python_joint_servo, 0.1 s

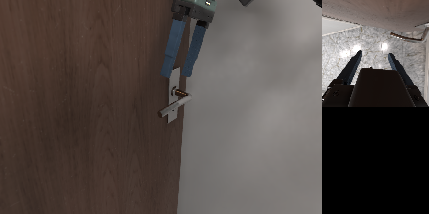R joints 92 89 -67 131 -71 91 -122, 350 -75 1140, 17 25 -95, -26 -92 -28, 68. Torso joints 646. Camera 214 422 1330, 28 -84 -46, -94 -33 2
arm.servo_j([1.605, 1.560, -1.174, 2.290, -1.235, 1.580, -2.123])
arm.gripper.move(0.068)
torso.move(0.646)

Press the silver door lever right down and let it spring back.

arm.servo_j([1.774, 1.406, -1.234, 2.340, -1.310, 1.500, -2.133])
arm.gripper.move(0.064)
